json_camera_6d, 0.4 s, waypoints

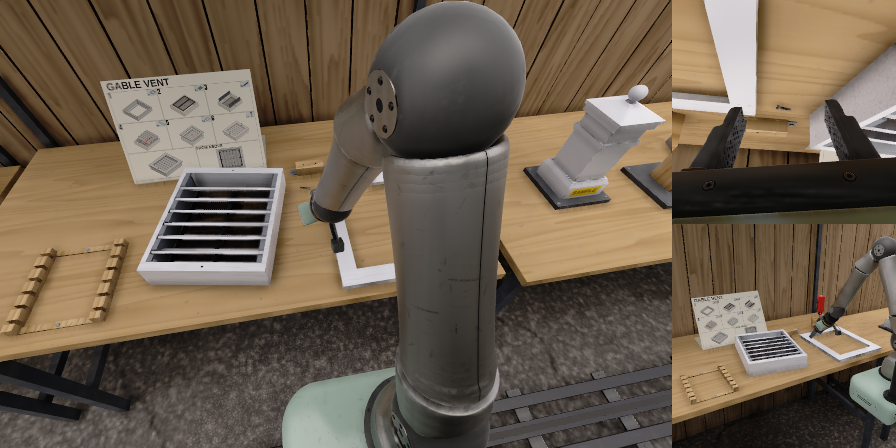R -43 -34 780, -16 3 99, -92 35 -16, 66. Base. Camera 695, 0 -62 -78
{"arm": {"position": [-0.043, -0.034, 0.780], "rotation": [0.348, 0.937, 0.030, -0.923, 0.348, -0.163], "gripper": 0.066}, "base": [0.000, 0.000, 0.000]}

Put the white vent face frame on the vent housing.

{"arm": {"position": [0.005, -0.021, 0.833], "rotation": [0.123, 0.985, 0.118, -0.984, 0.137, -0.115], "gripper": 0.066}, "base": [0.000, 0.000, 0.000]}
